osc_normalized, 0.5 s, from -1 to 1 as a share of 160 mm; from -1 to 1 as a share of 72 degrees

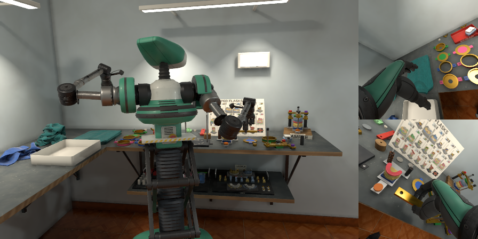R 154 -518 117, 0 0 -100, 93 -36 0, 18, tips 15 29 123, 24 62 125, 6 62 125, -10 43 56, -22 42 51. L 398 332 336, 0 1 -100, -100 -1 0, 96, tips 15 12 123, 21 -106 124, 4 -106 125, -13 -107 122, -28 -104 102. Base. Camera -1461 141 523, 97 -14 -19, -15 -99 -3

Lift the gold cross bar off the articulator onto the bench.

[0.001, -0.003, -0.467, 0.000, 0.000, 0.000, 0.93, 0.000, 0.000, 0.000, 0.000, 0.000, 0.000, 0.000, 0.000, 0.000, 0.000, 0.000, 0.000, 0.000, 0.000, 0.000, 0.000, 0.000, 0.000, 0.000, 0.000, 0.000, -1.00, 0.000, 0.000, 0.000, 0.000, 0.000, 0.000, 0.000, 0.000, 0.000, 0.000, 0.000, 0.000, 0.000, 0.000, 0.000, 0.000, 0.000, 0.000]
